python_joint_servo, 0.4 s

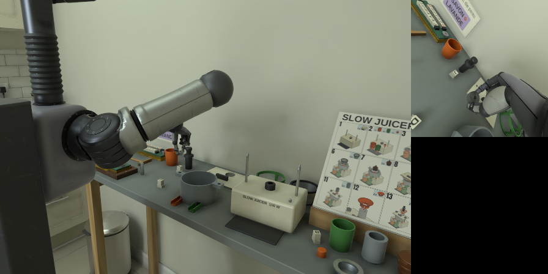R joints 122 41 55 118 -114 -62 88, 504 -80 973, 0 0 -100, 100 -8 0, 12, tips 13 22 104, 13 55 105, 6 38 53, -8 36 47. Torso joints 768. Base. Camera -384 -631 1331, 86 43 -28, 45 -89 2
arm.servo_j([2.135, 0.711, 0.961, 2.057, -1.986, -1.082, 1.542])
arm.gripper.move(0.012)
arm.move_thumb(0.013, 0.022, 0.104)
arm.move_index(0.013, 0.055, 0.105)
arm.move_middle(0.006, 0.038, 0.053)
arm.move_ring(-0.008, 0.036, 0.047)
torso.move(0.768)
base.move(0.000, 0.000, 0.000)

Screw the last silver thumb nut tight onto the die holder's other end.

arm.servo_j([2.138, 0.715, 0.960, 2.062, -1.987, -1.083, 1.542])
arm.gripper.move(0.000)
arm.move_thumb(0.014, 0.033, 0.102)
arm.move_index(0.014, 0.044, 0.102)
base.move(0.018, 0.083, 0.231)
